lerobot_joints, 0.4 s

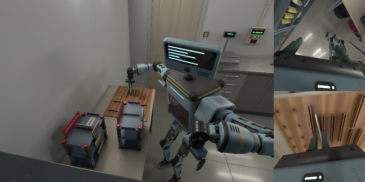R joints 133 108 -129 87 -98 80 96, 240 -691 84, 0 1 -100, -92 40 0, 14. L joints 23 108 4 131 113 -89 40, 286 392 317, 0 0 -100, 0 -100 0, 110. Torso joints 497. Base. Camera 694 671 1032, -30 -76 -58, -93 37 0
{"right_j1.pos": 132.5, "right_j2.pos": 108.2, "right_j3.pos": -128.8, "right_j4.pos": 87.2, "right_j5.pos": -98.2, "right_j6.pos": 79.7, "right_j7.pos": 96.4, "right_grip.pos": 12, "left_j1.pos": 22.8, "left_j2.pos": 108.4, "left_j3.pos": 3.9, "left_j4.pos": 131.1, "left_j5.pos": 113.1, "left_j6.pos": -88.7, "left_j7.pos": 40.0, "left_grip.pos": 100, "t1.pos": 497.1, "forward.pos": 0.0, "left.pos": 0.0, "turn_left.pos": 0.0}

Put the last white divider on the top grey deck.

{"right_j1.pos": 132.2, "right_j2.pos": 107.7, "right_j3.pos": -130.4, "right_j4.pos": 86.6, "right_j5.pos": -97.7, "right_j6.pos": 77.7, "right_j7.pos": 96.5, "right_grip.pos": 12, "left_j1.pos": 22.7, "left_j2.pos": 108.5, "left_j3.pos": 4.0, "left_j4.pos": 131.1, "left_j5.pos": 113.1, "left_j6.pos": -88.7, "left_j7.pos": 40.0, "left_grip.pos": 100, "t1.pos": 497.1, "forward.pos": 0.0, "left.pos": -0.1, "turn_left.pos": 0.0}
